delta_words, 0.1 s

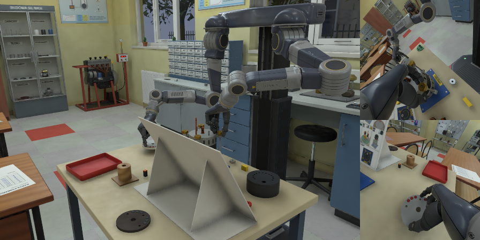R -145 493 1345, 28 92 -27, -70 0 -72, 54, tips 15 1 125, 16 93 126, 7 45 63, -10 43 56, -22 41 51. L 147 378 1120, -1 100 -1, 50 -1 -86, 31, tips 15 -24 124, 23 -70 125, 6 -70 125, -10 -40 66, -21 -39 59. Base. Camera 1360, -1 28 96, 100 3 0

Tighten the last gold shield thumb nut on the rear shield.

R up 1 close 15t501527499i501472499m500500500r500499501l500500500 L right 1 away 1 ccw 21 close 1t500499500i500502500m500501501r500500500l500500500 B500500500
